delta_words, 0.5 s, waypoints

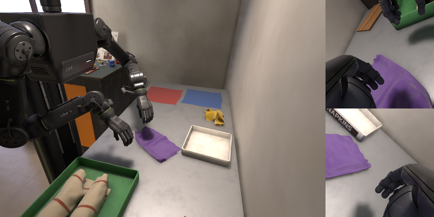R -152 482 608, 3 100 -1, 94 -3 -34, 44, tips 13 11 105, 18 68 105, 4 68 105, -11 68 102, -23 70 91. L -87 480 772, 2 100 -3, -42 3 91, 44, tips 12 -11 104, 18 -68 105, 3 -68 105, -10 -68 102, -23 -70 92. Base. Camera 1383, 1 48 88, 100 -3 0

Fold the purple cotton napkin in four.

R right 3 away 8 tipaway 0 close 1t500500500i500500500m500500500l500500500 L right 4 down 2 away 8 tipaway 0 open 1t500501499i501499499m500500500r500500500l500500501 B511590501
